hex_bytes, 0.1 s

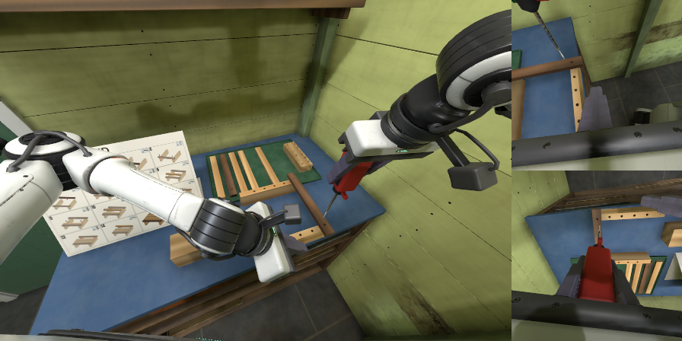R 197 283 264, -4 94 34, -99 0 -11, 42. L 106 421 157, 61 77 16, 26 0 -97, 0. Base. Head 5 45. Camera 1357, 0 71 71, 100 0 0

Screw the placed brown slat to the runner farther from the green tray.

800800800800800800C04800800800800800800FF88008007CF800800
